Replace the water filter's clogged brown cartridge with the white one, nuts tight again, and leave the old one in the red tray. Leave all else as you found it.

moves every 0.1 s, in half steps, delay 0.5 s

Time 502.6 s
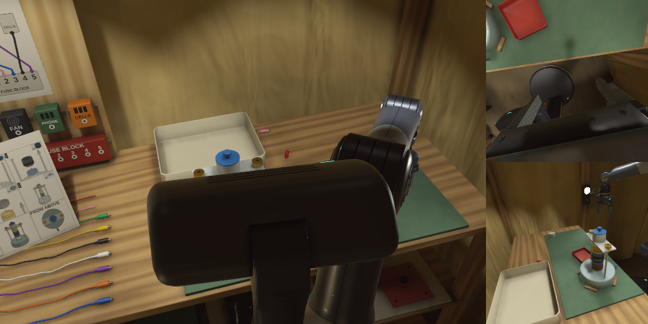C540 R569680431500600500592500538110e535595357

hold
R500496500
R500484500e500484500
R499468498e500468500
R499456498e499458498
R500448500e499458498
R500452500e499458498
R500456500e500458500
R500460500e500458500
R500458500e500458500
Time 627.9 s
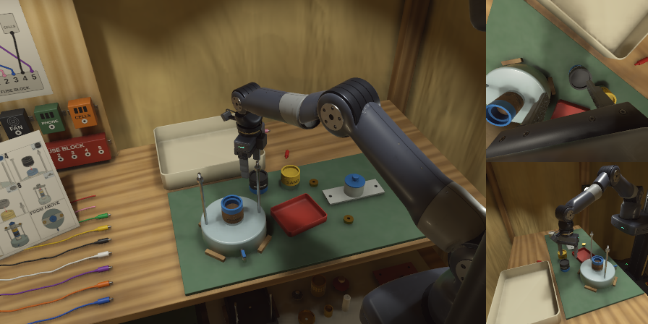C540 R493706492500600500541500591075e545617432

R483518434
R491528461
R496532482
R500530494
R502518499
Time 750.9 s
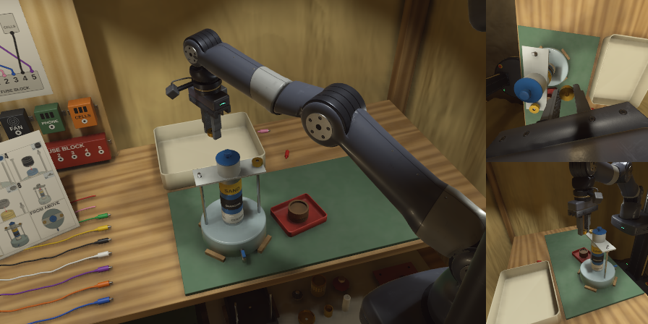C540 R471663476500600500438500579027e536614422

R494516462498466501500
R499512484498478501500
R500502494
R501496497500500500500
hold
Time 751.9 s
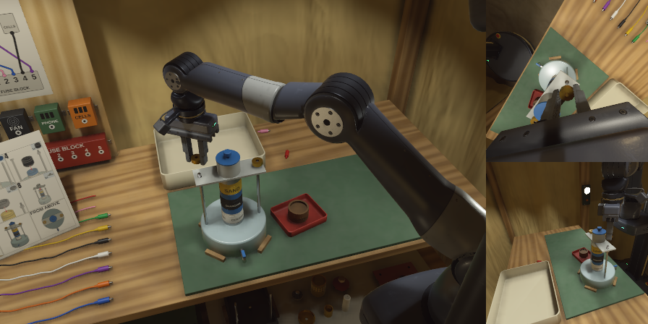C540 R463666453500600499407500537027e536602409

R502520499
R502542499
R501544497
R503530497
R504522499
R502516499
hold
R502502499
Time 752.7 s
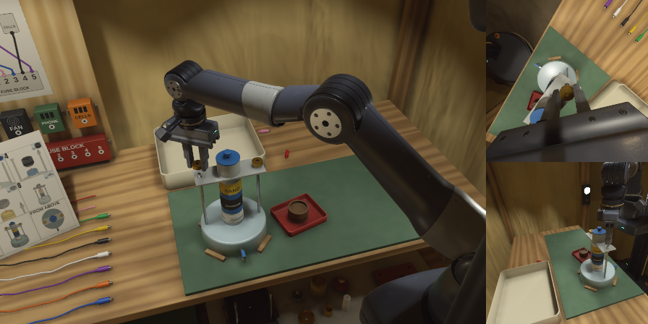C540 R463672453500600499407500537027e535603409

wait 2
R502502499500542500500
R502502499500586500500
R502502499500602500500
R502502499500600500500
R502502499500576500500
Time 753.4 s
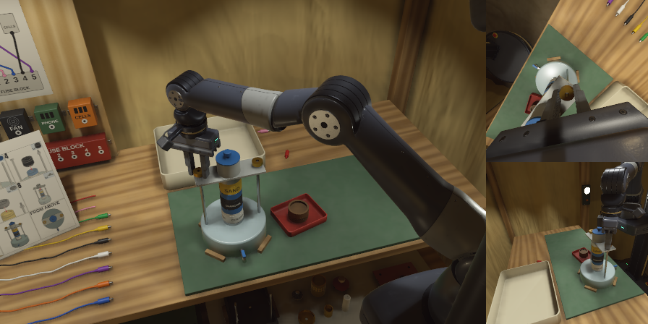C540 R463676453500600499407500537027e535604409

R502502499500548500500
R502502499500538500500
R502502499500536500500
R502502499500534500500
R502502499500540500500
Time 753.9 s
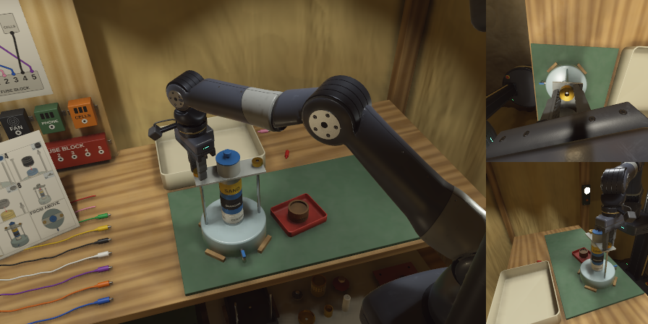C540 R463676453500600500452500588027e535603409

R502502499500564500500
R502502499500588500500
R502502499500600500500
R502502499500604500500
R502502499500604500500
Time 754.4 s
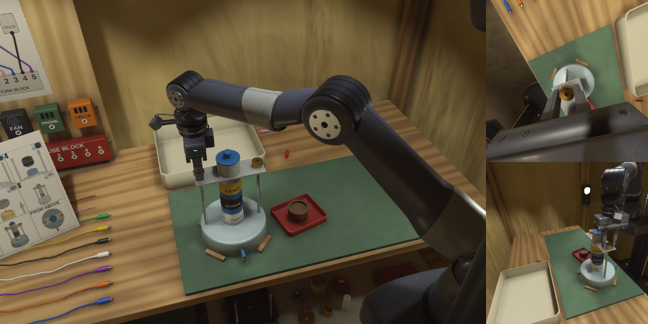C540 R463676453500600500489500599027e535603409

R502502499500602500500
R502502499498602501500
R502500499498604501500
R502500499500604500500
R502500499500604500500
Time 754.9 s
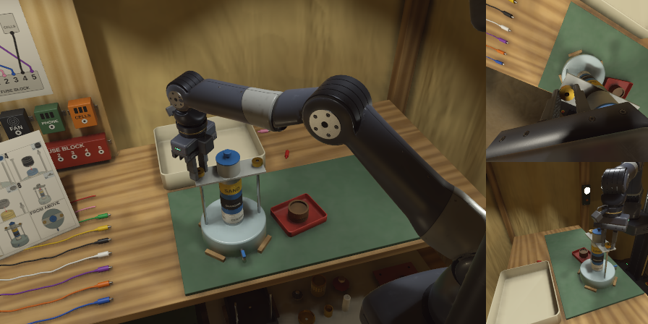C540 R463676453500600500563500578027e535603409

R502500499500604500500
R502500499500602500500
R502500499500602500500
R502500499500604500500
R502500499500602500500
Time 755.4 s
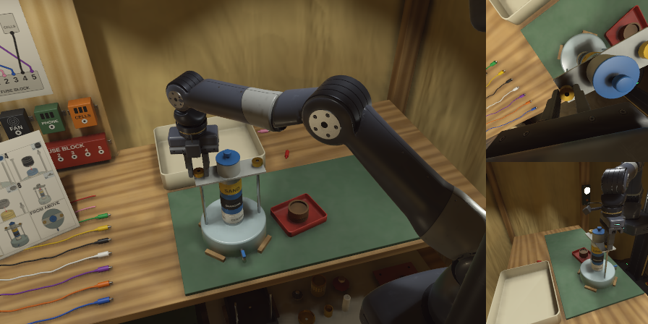C540 R463676453500600500600500502027e535603409

R502500499500598500500
R502500499500574500500
R502500499500548500500
R502500499500536500500
R502500499500534500500
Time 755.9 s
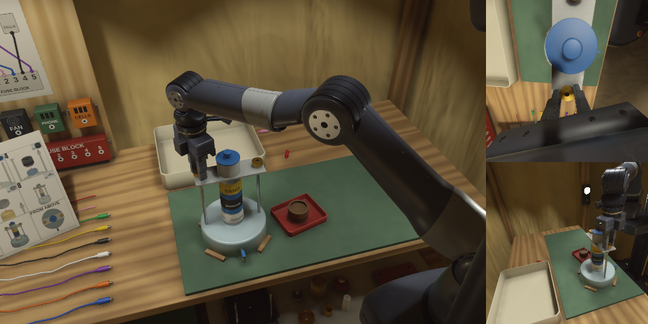C540 R463676453500600500558500418027e535603409

R502500499500534500500
R502500499500532500500
R502500499500520500500
hold
hold
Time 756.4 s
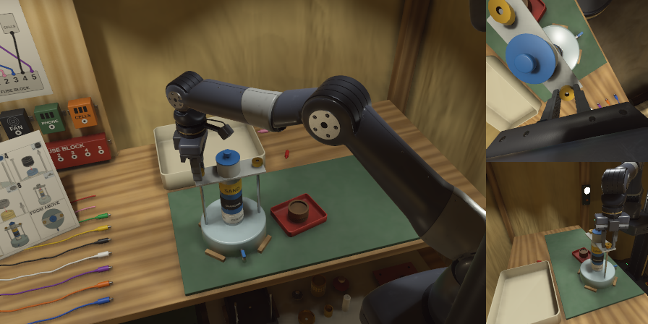C540 R463676453500600500492500400027e535603409

R502500499500454500510
R502500499500406500507
R502500499500390500500
R504498499500390500500
R504496499500390500500
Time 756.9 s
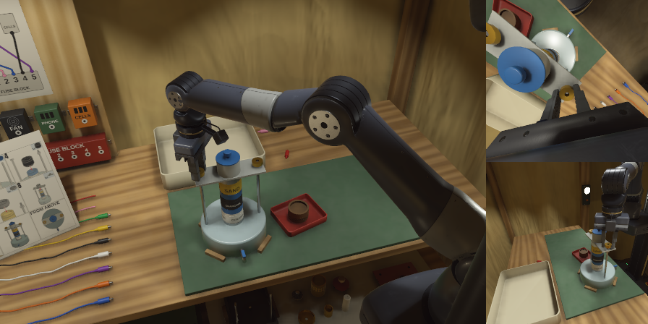C540 R463676453500600500467500406027e535604409

R502496499498390501500
R502498499498390501500
R504500499501390502500
R503498497501392502500
R501496497500390500500
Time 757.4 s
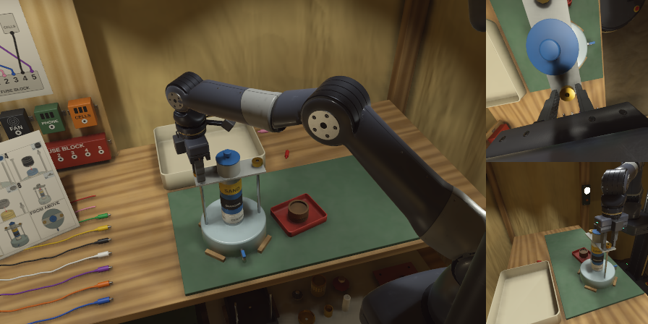C540 R463677453500600500541500409034e535604409

R502498499500390500500
R502498499500390500500
R504498499500392500500
R503498497500390500500
R503498497501390502500
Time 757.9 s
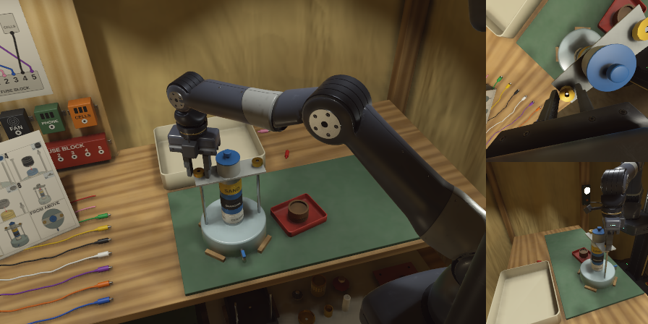C540 R463677453500600500599500490034e535603409

R502498499501390502500
R502498499502392499500
R502498499502392499500
R504498499500390500500
R504498499500390500500
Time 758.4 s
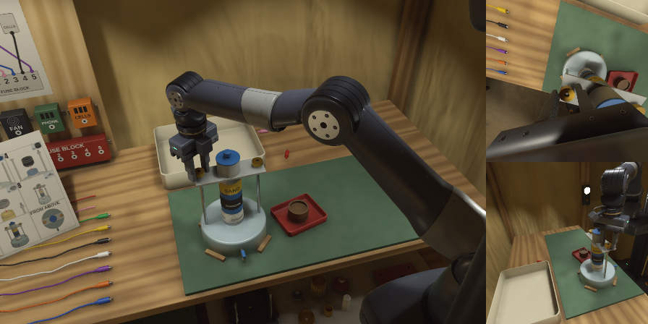C540 R463677453500600499567500574034e535604409

R502498499500390500500
R501498497500390500500
R504498499500390500500
R504498499501390502500
R502498499501392502500
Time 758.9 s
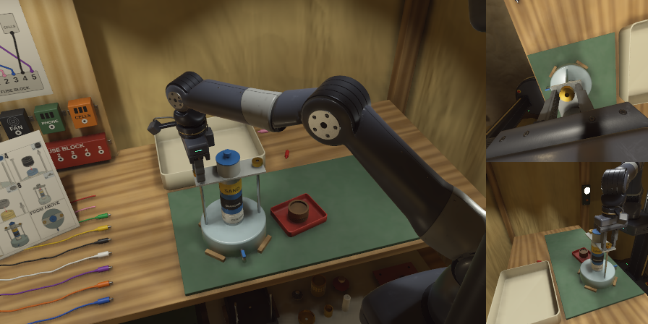C540 R463677453500600500461500592034e535604409

R502498499500390500500
R501498497500390500500
R503498497500400500500
R504498499500438500500
R502498499501478502500
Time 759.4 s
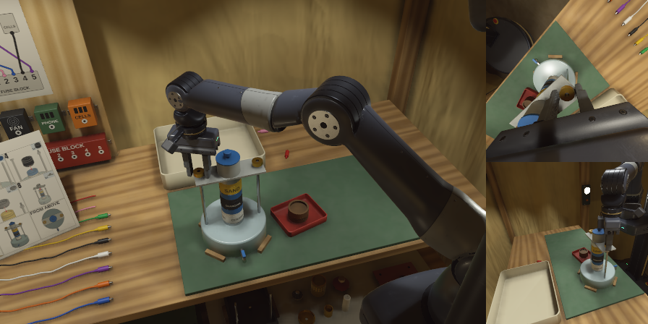C540 R463677453500600500402501522034e535603409

hold
hold
R504498499500546500487
R504498499500592500500
R502498499500610500500
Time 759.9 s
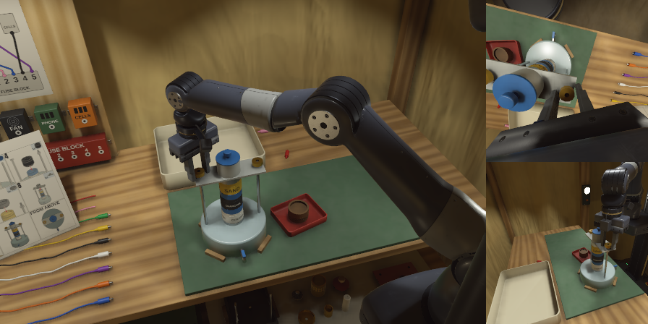C540 R463677453501600500429500430034e534604409

R502498499500610500500
R502498499500610500500
R502498499500610500493
R502498499500610500500
R502498499500610500504
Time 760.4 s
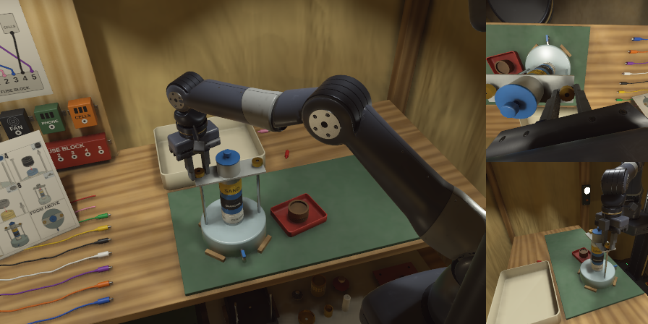C540 R463677453500600500410500456028e535603409

R502498499500610500500
R502498499498608501500
R502498499498610501500
R502498499500610500500
R502498499500610500500
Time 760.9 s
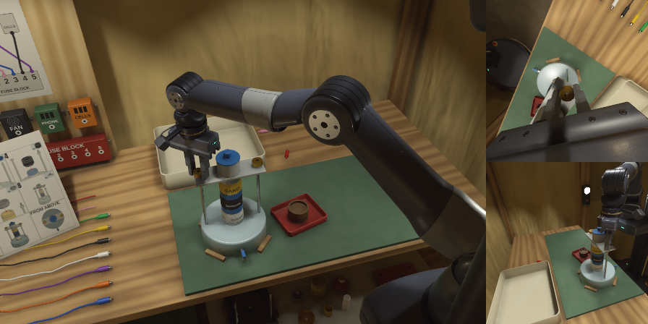C540 R463677453500600500417500556027e535603409

R502498499500610500500
R502498499500610500500
R502498499500610500500
R502498499500610500500
R502498499500610500500
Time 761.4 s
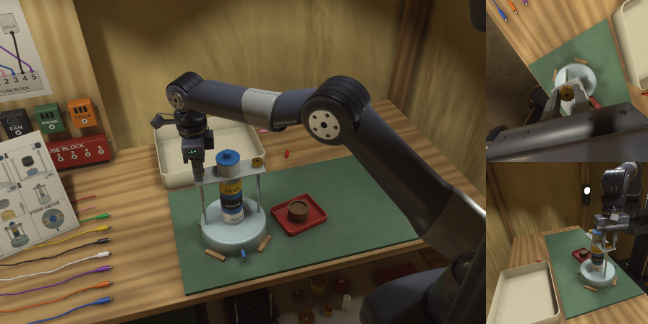C540 R463677453500600500496500600027e535604409

R502498499500610500500
R502498499500610500500
R502498499500610500500
R502498499500610500500
R502498499500610500500
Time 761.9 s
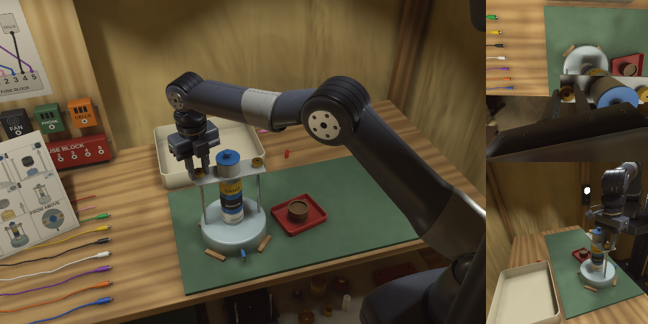C540 R463677453500600500584500554027e535604409

R502498499500610500500
R502498499500610500500
R502498499500608500500
R502498499500610500500
R502498499500604500500
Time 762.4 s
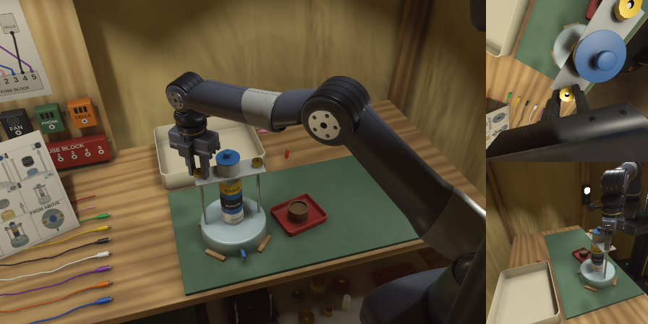C540 R463677453500600500584500445027e535604409

R502498499500564500500
hold
hold
hold
R502498499500454500510
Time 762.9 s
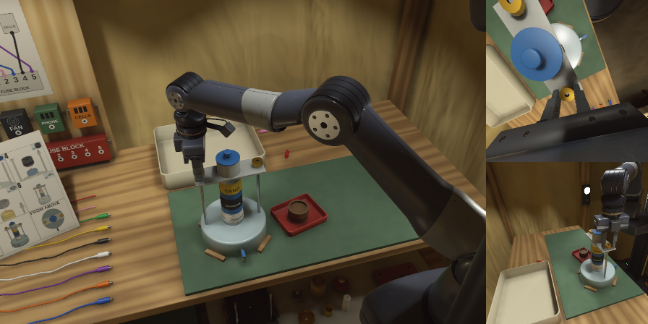C540 R463677453500600500505500400027e535604409

R502498499500408500507
R504498499500390500500
R503498497501390502500
R501498497501390502500
R502498499500390500500
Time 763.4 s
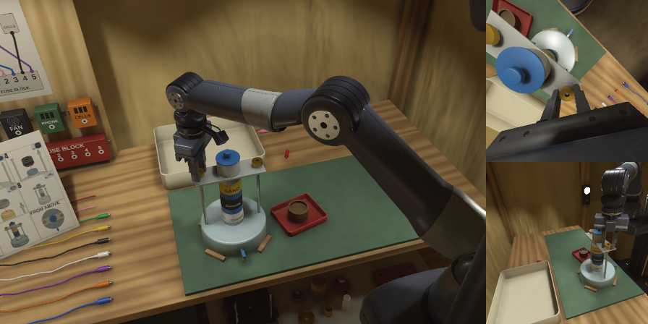C540 R463677453500600500467500406027e535604409

R504500499500392500500
R504498499500390500500
R504496499500390500500
R502498499500390500500
R502498499500390500500
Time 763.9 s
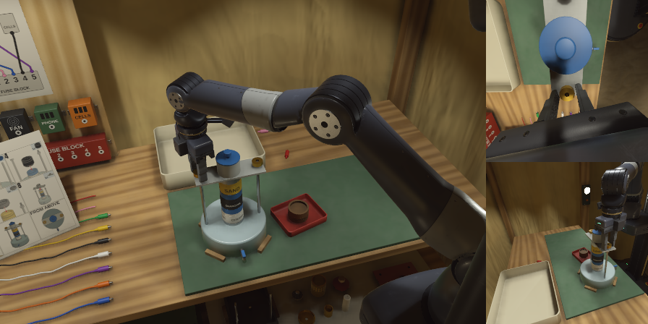C540 R463677453500600500550500414034e535603409

R503498497500390500500
R503498497500390500500
R502498499500390500500
R502498499500390500500
R502498499501390502500
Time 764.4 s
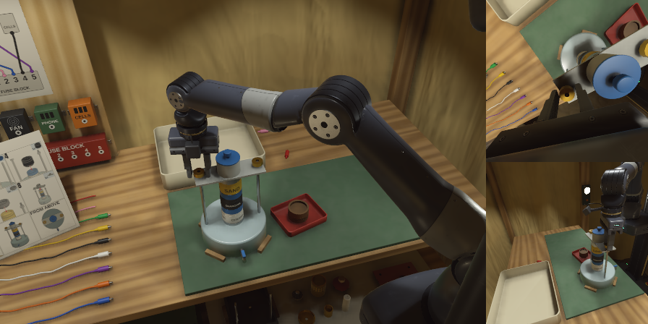C540 R463677453500600500600500510034e535603409

R504498499501390502500
R504498499500392500500
R502498499502392499500
R501498497500390500500
R503498497500390500500
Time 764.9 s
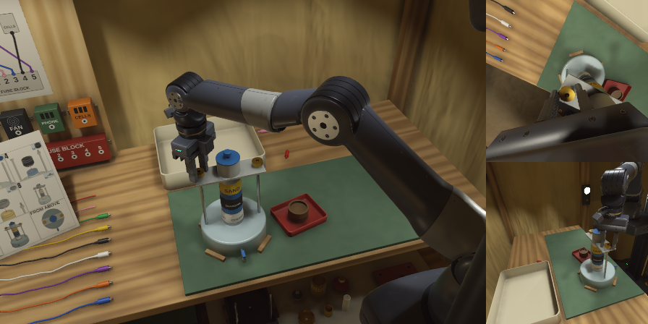C540 R463677453500600499542500591034e534604409

R504498499501390502500
R502498499501392502500
R502498499500392500500
R502498499500390500500
R502498499501390502500
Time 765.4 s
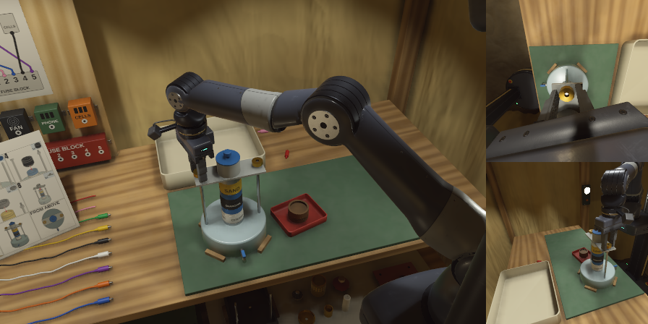C540 R463677453500600499442501582034e534604409

R504498499501390502500
R504498499500398500500
R502496499502438499500
R501498497
R503498497500496500500
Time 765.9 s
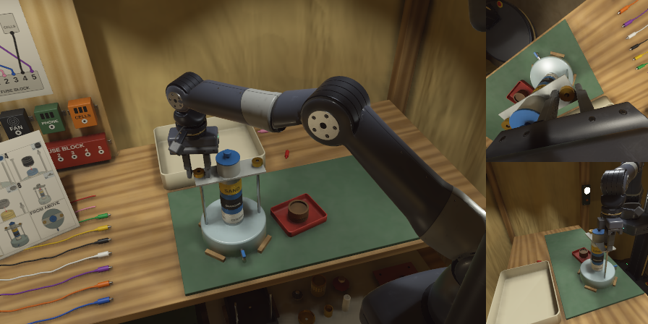C540 R463677453500600499400500491034e534604409

hold
hold
hold
hold
R502498499501548502487
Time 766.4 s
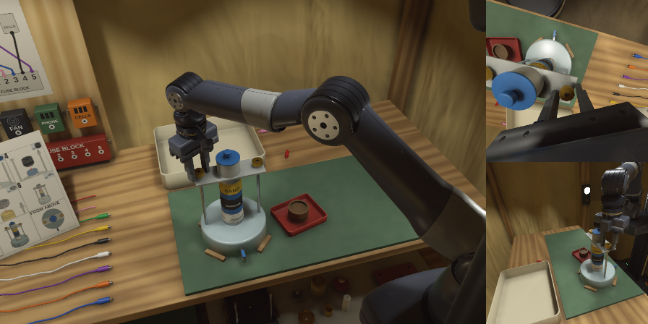C540 R463677453500600500429500429034e535604409

R502498499501594502500
R502498499500608500500
R504498499500608500500
R501498497500610500500
R501498497500610500493
R501498497500608500504
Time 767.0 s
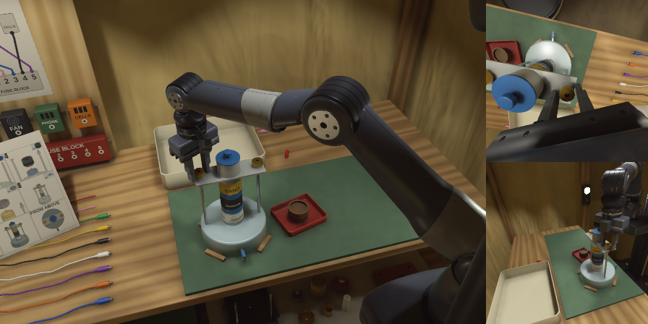C540 R463677453500600500420500440032e535604409

R501498497498610501500
R502498499500610500500
R502498499500610500500
R502498499500610500500
R502498499500610500500
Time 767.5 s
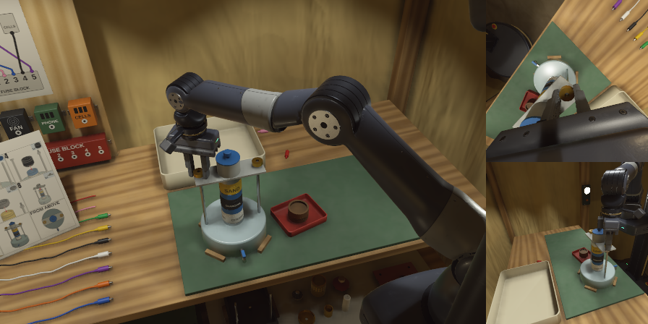C540 R463677453500600500404500528027e535604409

R502498499501608502500
R502498499501608502500
R502498499500610500500
R502498499500610500500
R502498499500610500500
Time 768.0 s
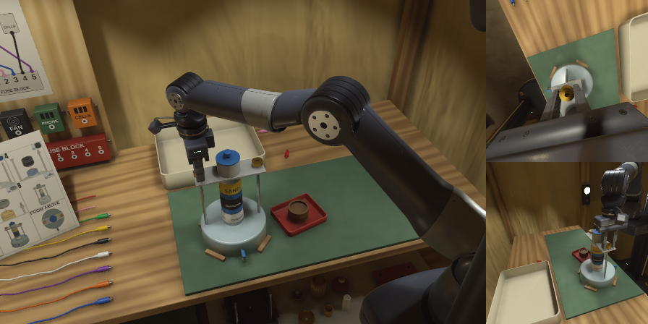C540 R463677453501600500486500599027e534604409

R502498499500612500500
R502498499501610502500
R502498499501610502500
R502498499500610500500
R502498499500610500500
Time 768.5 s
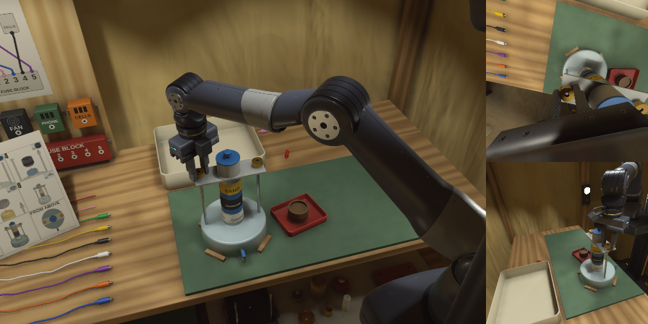C540 R463677453500600500578500563027e535604409

R502498499500610500500
R502498499500610500500
R502498499500610500500
R502498499500610500500
R504498499500608500500
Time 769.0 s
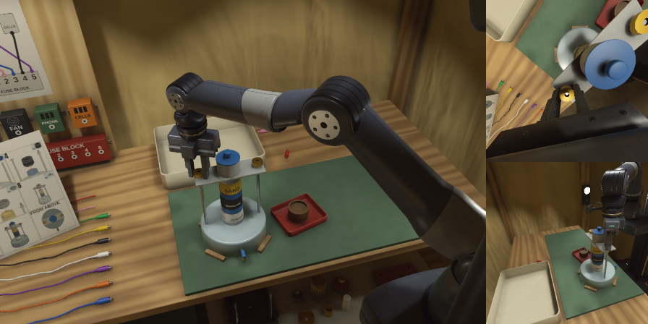C540 R463677452500600500593500464027e535604409

R504498499500602500500
R504498499500564500500
hold
hold
R504498499500500500500
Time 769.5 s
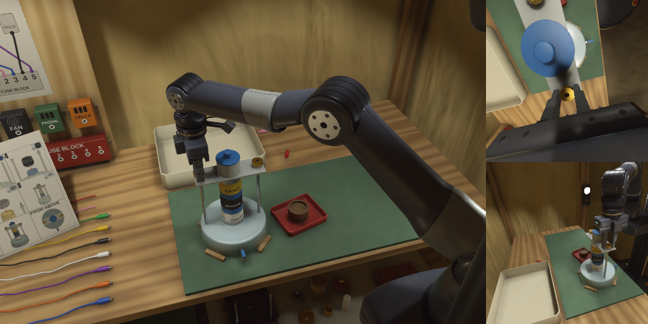C540 R463677453500600500515500401027e535604409

R504498499500492500510
R504498499500454500507
R504498499500414500500
R501498497500394500500
R501498497500390500500
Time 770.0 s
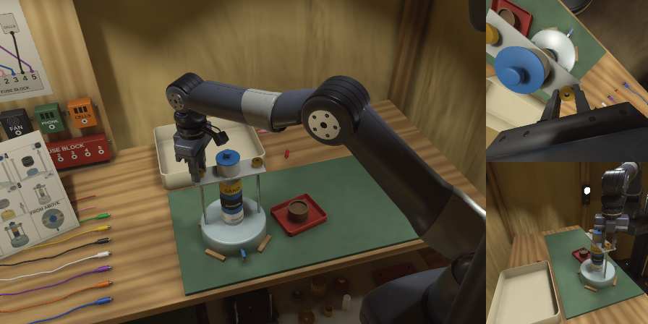C540 R463677453500600500467500406027e535604409

R502498499500390500500
R502498499500392500500
R502498499500390500500
R501498497501390502500
R504498499501392502500
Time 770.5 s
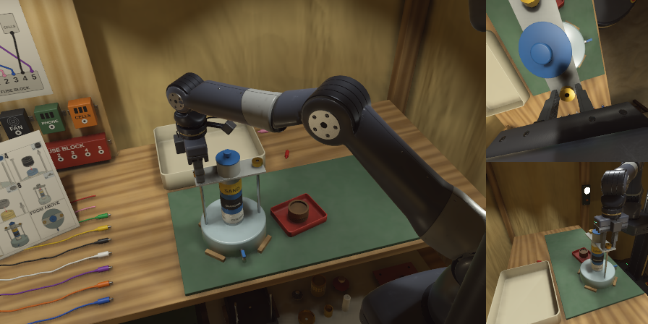C540 R463677453500600500532500405034e535604409

R504496499500390500500
R504498499499390498500
R501500497500390500500
R502498499500390500500
R504496499500390500500
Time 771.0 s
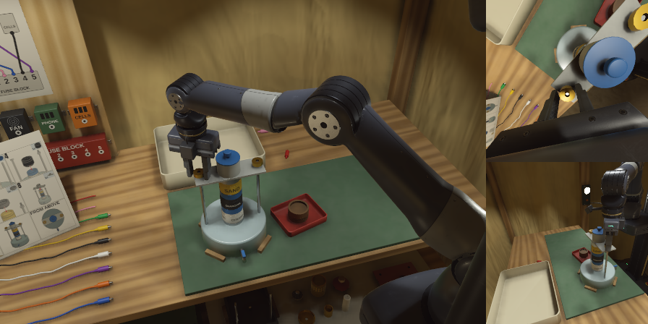C540 R463677453500600500598500479034e535604409

R504498499500390500500
R502498499501390502500
R502498499500392500500
R502498499500392500500
R501498497500390500500
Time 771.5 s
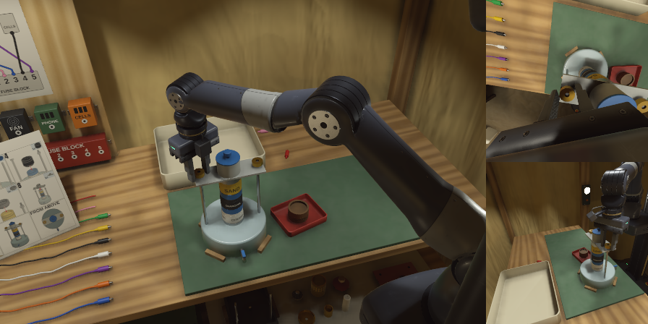C540 R463677453500600500575500566034e535604409

R503498497501390502500
R504498499501390502500
R502498499502392499500
R502498499502392499500
R501498497500390500500
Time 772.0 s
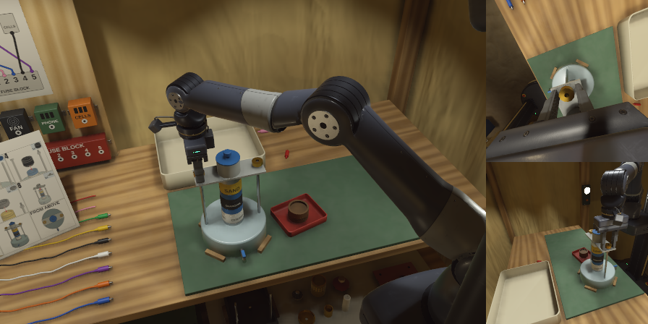C540 R463677453500600499471501596034e534604409

R504496499500390500500
R504498499500392500500
R502498499501390502500
R502498499501396502500
R504498499500436500500
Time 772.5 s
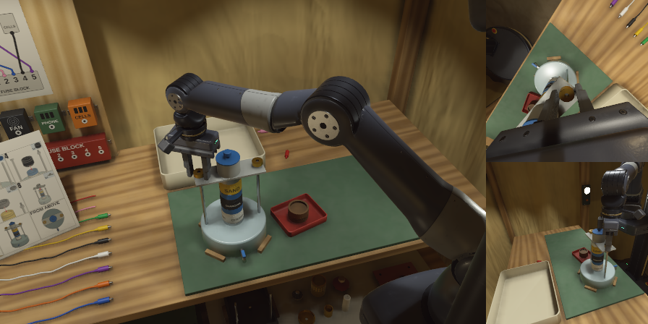C540 R463678453500600500403500522034e534604409

hold
R502498499500498500500
hold
R501498497500508500487
R501498497500546500500
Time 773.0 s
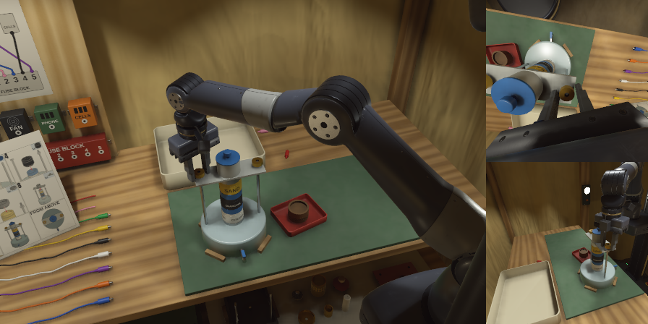C540 R463677453500600500423500436034e535604409

R504498499500588500500
R504498499500606500500
R504498499500608500500
R501498497500610500495
R501498497500604500500
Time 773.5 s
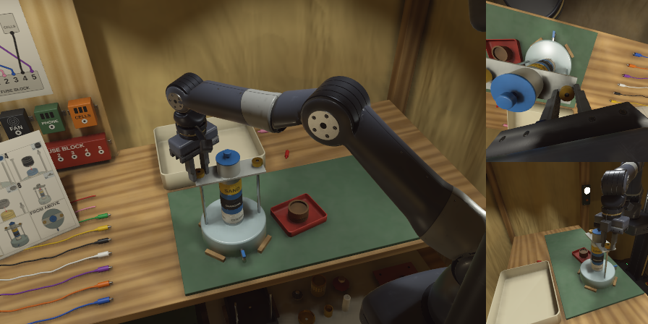C540 R463677453501600500424500435026e534604409

R501498497500578500500
R501498497500550500500
R501498497500538500500
R501498497500536500500
R501498497500536500500
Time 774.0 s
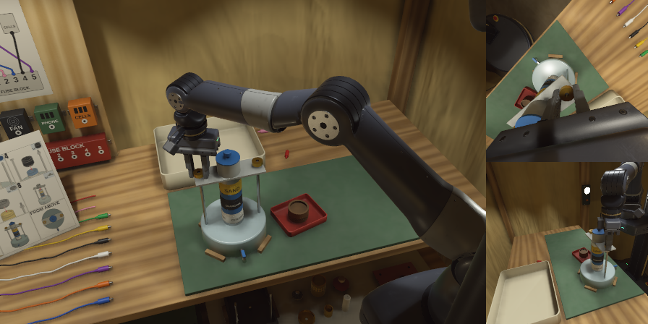C540 R463678453500600500404500528025e534604409

R501498497500542500500
R501498497500566500500
R501498497500594500500
R502498499500606500500
R502498499500608500500
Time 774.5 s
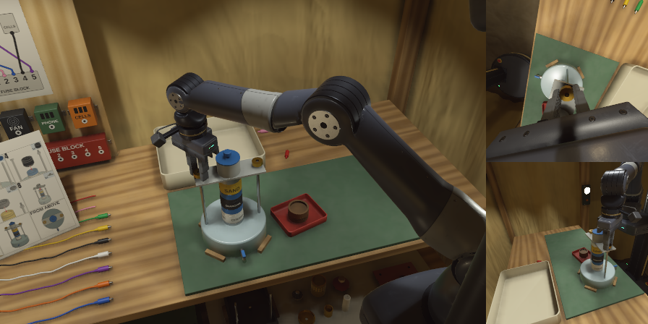C540 R463678453500600500425500566025e535604409

R502498499500610500500
R502498499500606500500
R502498499500578500500
R502498499500552500500
R502498499500540500500
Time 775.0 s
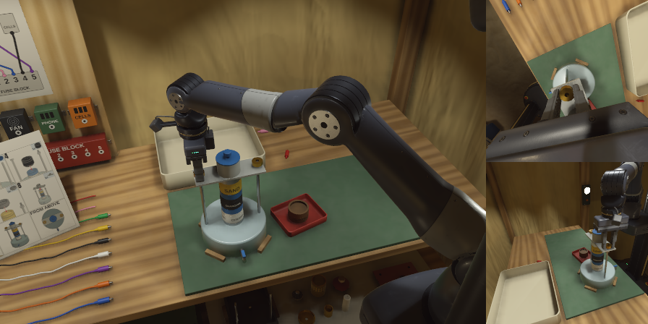C540 R463678453500600500496500600025e535604409

R502498499500536500500
R502498499500536500500
R502498499500540500500
R502498499500566500500
R502498499500594500500
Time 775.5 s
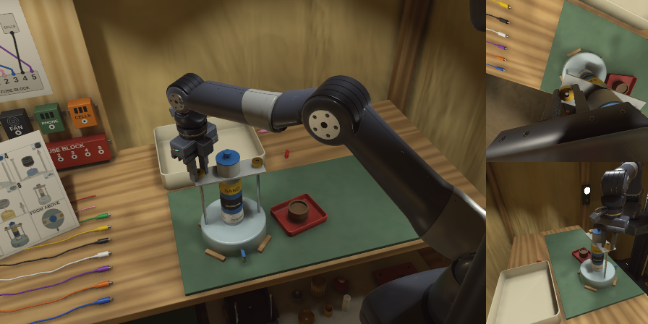C540 R463678453500600500565500576025e535604409

R502498499500606500500
R502498499500610500500
R502498499500610500500
R502498499500610500500
R502498499500610500500
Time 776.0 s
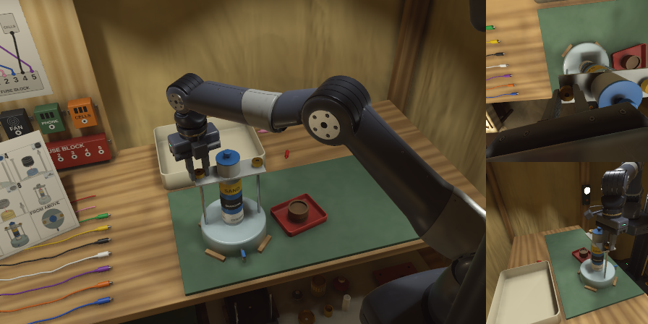C540 R463678452500600500594500535025e535604409

R502498499500608500500
R502498499500608500500
R504498499500610500500
R504498499500610500500
R504498499500602500500
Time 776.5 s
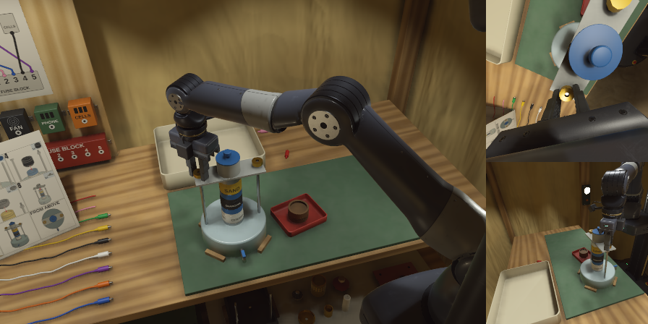C540 R463678452500600500577500437025e534604409

R504498499500564500500
R504498499500522500500
hold
hold
R504498499500454500510
